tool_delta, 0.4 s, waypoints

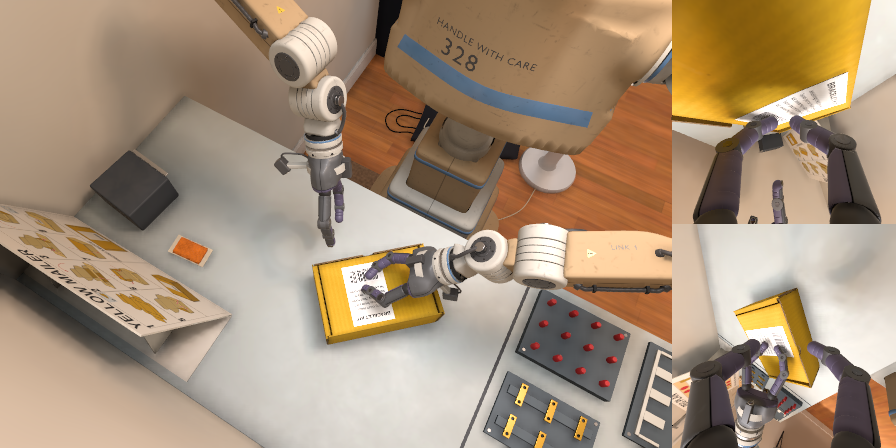R 4 724 317, 11 84 -53, 21 50 84, 55, tips 0 -36 146, 0 36 147. L 70 783 232, -73 69 4, -25 -21 -95, 13, tips 0 15 146, 0 -15 146. Base. Camera 873, 1 91 41, 100 -1 0

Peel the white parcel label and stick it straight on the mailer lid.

R501501500500500500501t500500500i500500499 L494481509501501500519t500500500i500481505 B500500500
